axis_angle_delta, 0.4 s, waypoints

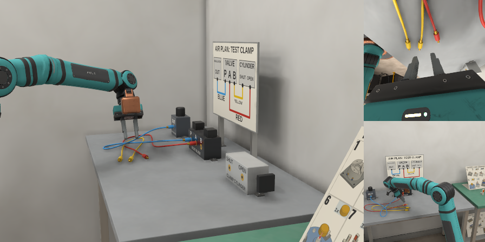R 723 139 92, -12 -49 -86, 96 -27 2, 32. Camera 49 -1340 461, 51 84 -19, 85 -52 -2

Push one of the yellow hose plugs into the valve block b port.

position: -3.6 1.7 -2.3; rotation: 0.01 0.05 -1.00 18.3
